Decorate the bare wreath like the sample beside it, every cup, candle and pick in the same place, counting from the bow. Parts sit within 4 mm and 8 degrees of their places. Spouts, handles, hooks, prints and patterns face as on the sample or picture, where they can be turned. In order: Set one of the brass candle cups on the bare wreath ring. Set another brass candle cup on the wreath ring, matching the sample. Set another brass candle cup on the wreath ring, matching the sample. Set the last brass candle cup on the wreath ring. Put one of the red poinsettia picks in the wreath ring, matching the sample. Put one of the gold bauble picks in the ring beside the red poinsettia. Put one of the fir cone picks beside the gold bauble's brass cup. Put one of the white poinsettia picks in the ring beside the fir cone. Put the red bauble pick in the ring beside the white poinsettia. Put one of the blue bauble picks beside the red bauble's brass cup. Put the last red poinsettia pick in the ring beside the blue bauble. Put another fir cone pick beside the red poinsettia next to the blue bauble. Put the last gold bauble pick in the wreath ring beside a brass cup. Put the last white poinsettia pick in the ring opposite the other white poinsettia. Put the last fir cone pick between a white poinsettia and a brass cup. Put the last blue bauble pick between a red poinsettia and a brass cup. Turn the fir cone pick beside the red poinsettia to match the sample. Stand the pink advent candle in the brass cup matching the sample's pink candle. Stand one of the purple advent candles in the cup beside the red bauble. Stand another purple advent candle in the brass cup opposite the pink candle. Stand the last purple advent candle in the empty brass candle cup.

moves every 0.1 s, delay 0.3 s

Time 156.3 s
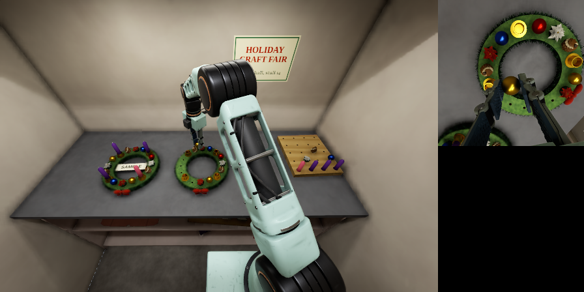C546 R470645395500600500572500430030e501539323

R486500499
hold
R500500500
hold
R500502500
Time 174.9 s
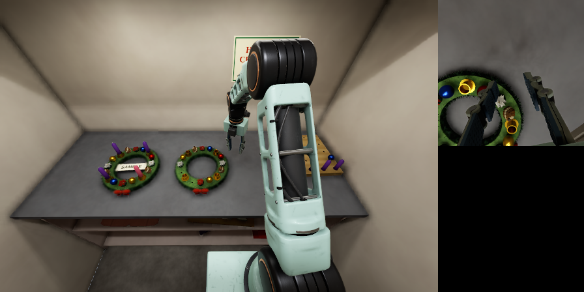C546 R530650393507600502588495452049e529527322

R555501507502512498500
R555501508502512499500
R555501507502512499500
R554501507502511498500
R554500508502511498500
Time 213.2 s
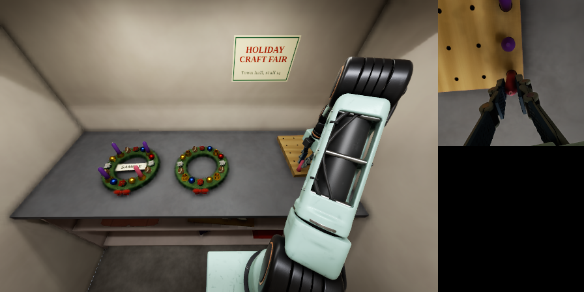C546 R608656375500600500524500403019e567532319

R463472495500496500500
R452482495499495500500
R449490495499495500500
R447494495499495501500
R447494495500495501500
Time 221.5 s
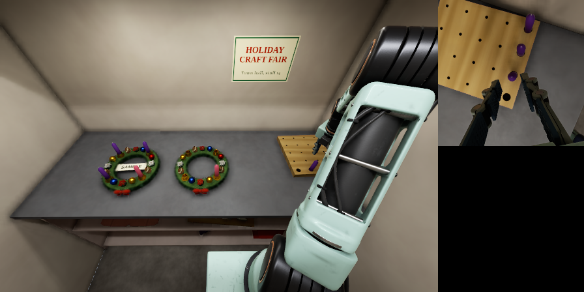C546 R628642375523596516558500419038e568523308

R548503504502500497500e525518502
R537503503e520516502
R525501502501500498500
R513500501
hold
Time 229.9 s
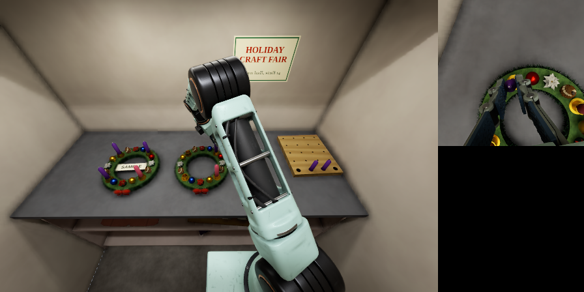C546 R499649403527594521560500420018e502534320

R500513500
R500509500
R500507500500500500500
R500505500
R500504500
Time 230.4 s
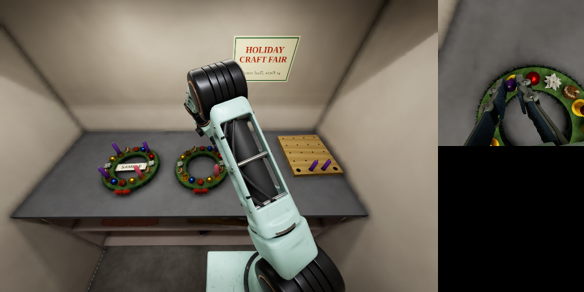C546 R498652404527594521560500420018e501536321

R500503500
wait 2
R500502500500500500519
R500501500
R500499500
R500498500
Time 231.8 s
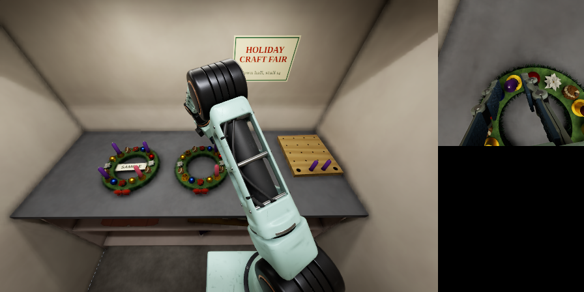C546 R499652403527594521560500420038e501536320

R510465498
R525470496499500501500
R541480493498499502500
R550491491497499502500
R553499491497500503500
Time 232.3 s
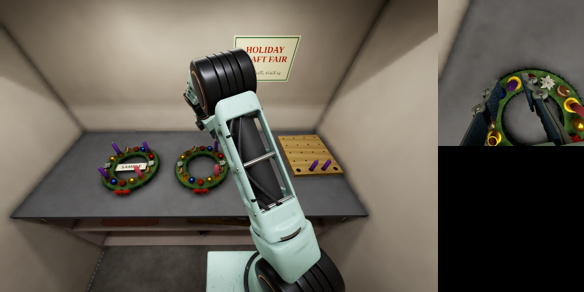C546 R502638403527594521560501420038e507527315

R553504491497500503500
R552504491497499503500
R552504490497499502500
R552504490497499502500e531495500
R552504491498499503500
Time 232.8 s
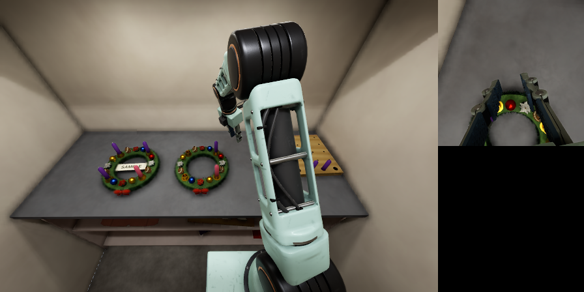C546 R529636398522596517561500421038e523520313

R552504491498500503500
R551504491498500503500
R552504490497499502500
R553504490497499502500
R552504491498499503500
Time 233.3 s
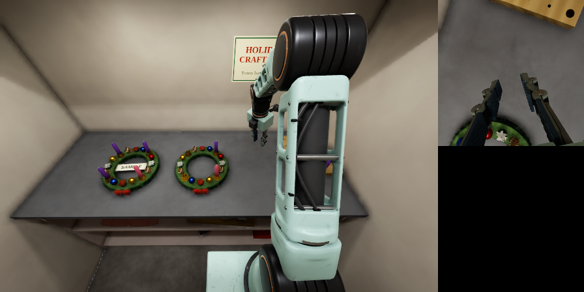C546 R558638392516598513562500422038e539519313

R552504491498499503500
R553504490497499503500
R552504490497500503500
R552505490498500503500
R552504491498499502500
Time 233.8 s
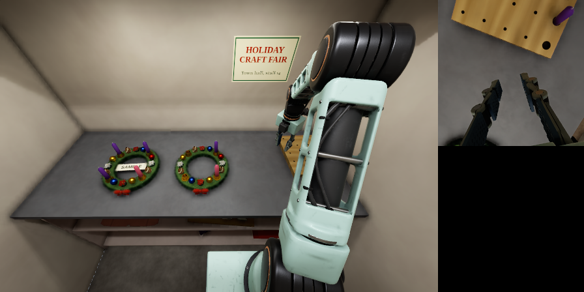C546 R586640387510599508564500423038e555522314

R552504491498499502500
R552504490498499502500
R552504490498499503500
R550504491498500503500
R548504491498500502500
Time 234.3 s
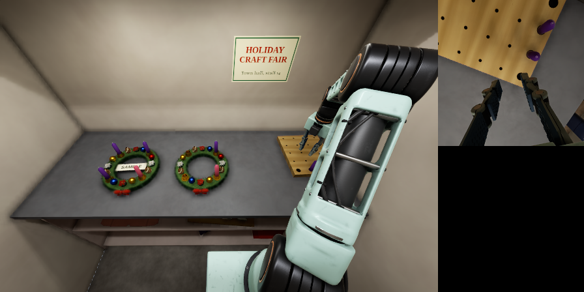C546 R615643382504600503565500424038e573531315

R538503493
R526502495500500500500
R513501498
hold
hold
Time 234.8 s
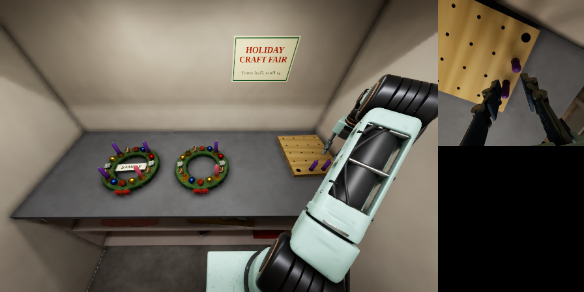C546 R639644377500600500566500424038e586543316

hold
R500510500
R500521500
R499529500
R500529501
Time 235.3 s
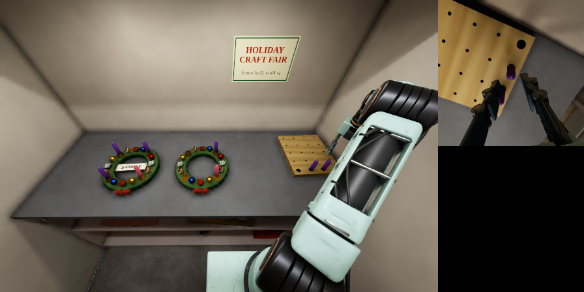C546 R642645377500600501565500424038e587544316

R500524500
R500518500
R500509500
hold
hold
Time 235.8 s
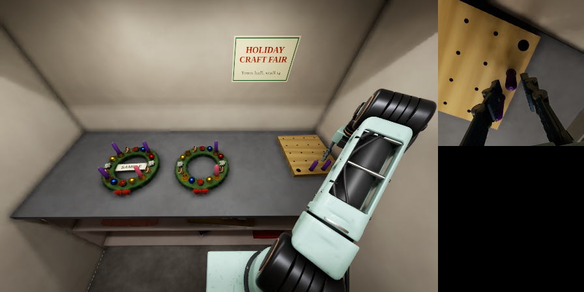C546 R641659377500600500565500424038e589550319

R500499500500500500473
hold
R500500500
hold
hold
hold
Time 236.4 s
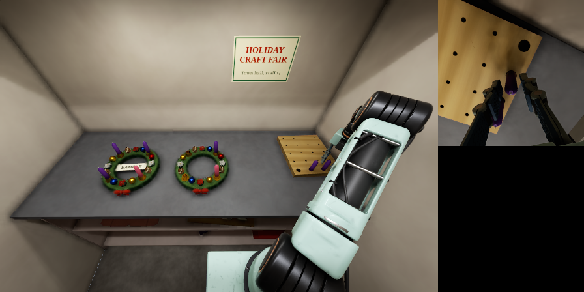C546 R641660377500600500565500424024e589550319

R500500500500500500491
hold
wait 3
R500490500
R499479500
R499467500
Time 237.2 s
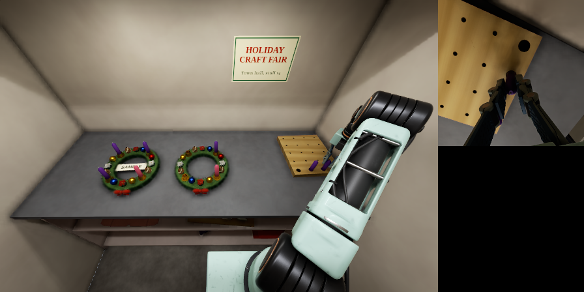C546 R641660377500600500565500424018e589550319

R497460500
R491454501
R482452502
R470460504499499500500e481475491
R460471506
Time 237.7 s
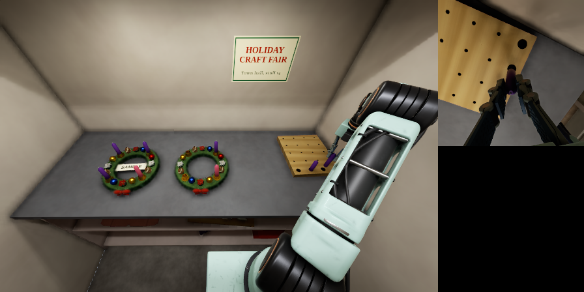C546 R639642377500600501565500424018e585541315

R452483507
R448492508
R447497507
R447497507
R446496507500499501500
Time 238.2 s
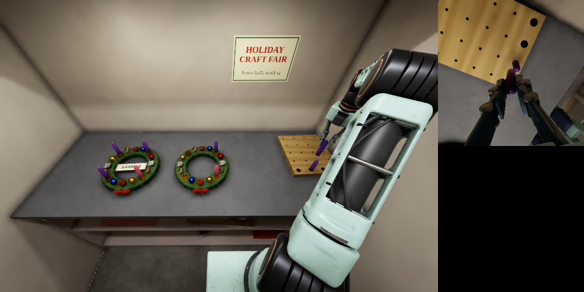C546 R617628380501600500566500425018e571527312

R446496508
R447497508
R447497508
R447497507
R446497507
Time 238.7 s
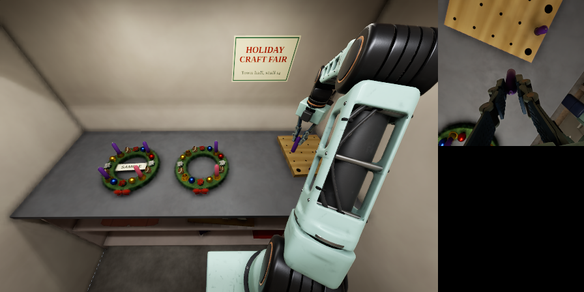C546 R588626384501600500567500426018e558520310

R447497507
R447497508500499501500
R447497507
R446497507
R446496507
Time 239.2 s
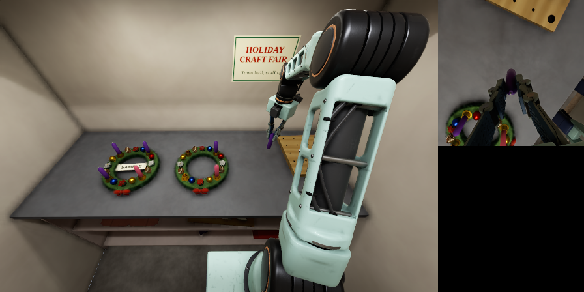C546 R559624388500600500567500426018e546517310

R446497508
R447497508500499500500e484504507
R446497507
R447497507
R446498507
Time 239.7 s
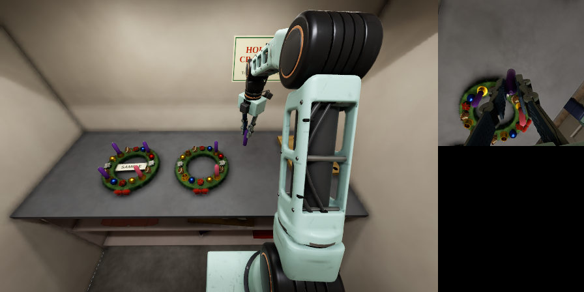C546 R529623392500600500568500426018e536518312

R447499507
R447500507500499501500
R447501507
R448503508
R447507508
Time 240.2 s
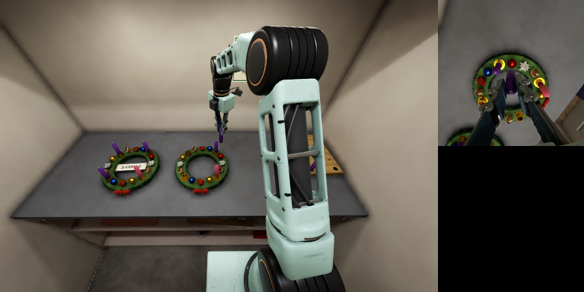C546 R500622396500600500568500427018e524524317

R447511507
R449514507
R453516506
R464513505
R475509503
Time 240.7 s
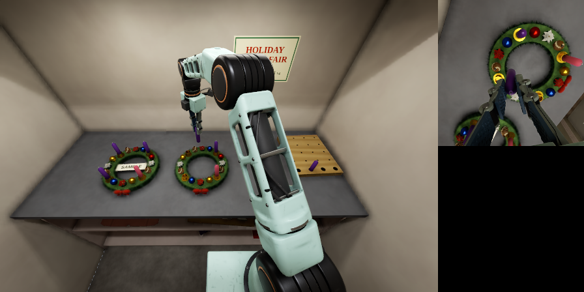C546 R471626400500600500569499427018e509536324

R488504502
hold
R500500500
hold
R500501500
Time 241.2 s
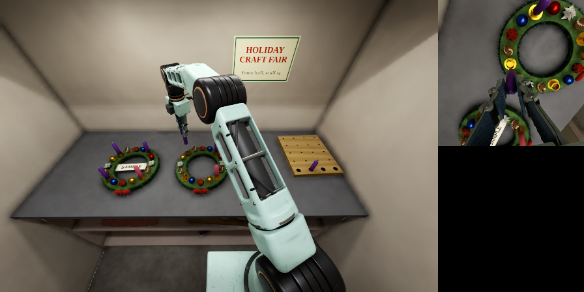C546 R459631402500600500569500427018e502544327

R500510501
R500521502
R500531502
R500535501
R500529500
R500519500
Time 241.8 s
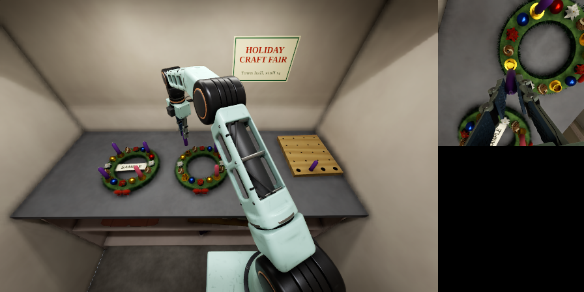C546 R459637403500600500569500427018e501547329

R500513500
R500512500
R500507500
hold
hold
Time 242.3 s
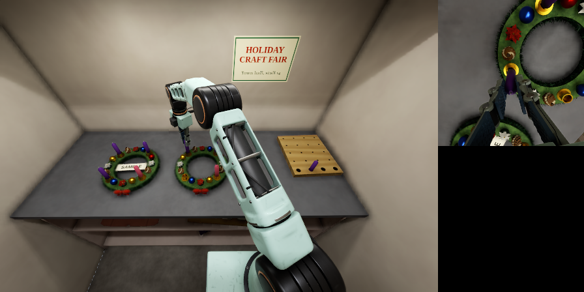C546 R459649403500600500569500427018e501551331

R500506500
R500510500
R500513500
R500512500
R500508500
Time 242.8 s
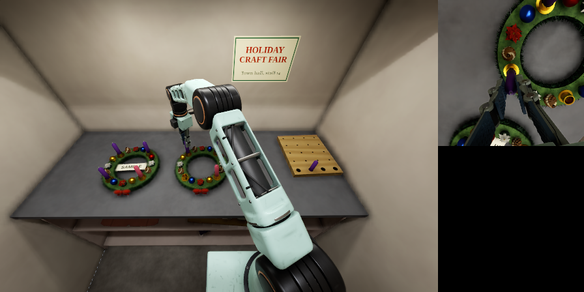C546 R459651403500600500569501427018e500551331

hold
R500505500
R500503500
hold
hold
R500502500500499499519
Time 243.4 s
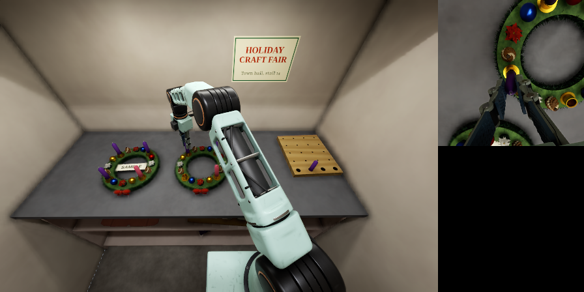C546 R459653403500600500569500427018e500552331

R500500500
R500500500500500500500
hold
hold
hold
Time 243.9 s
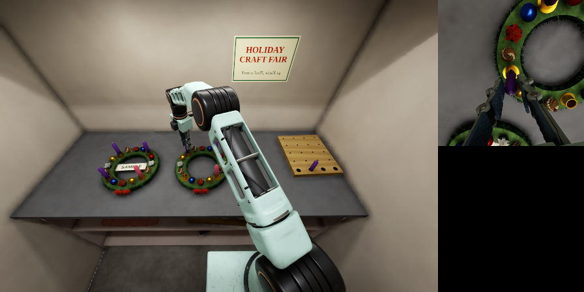C546 R459653402500600500569500428038e500552331

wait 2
R500490500
R501480500
R503469499e508487496
R509465498
R525469497
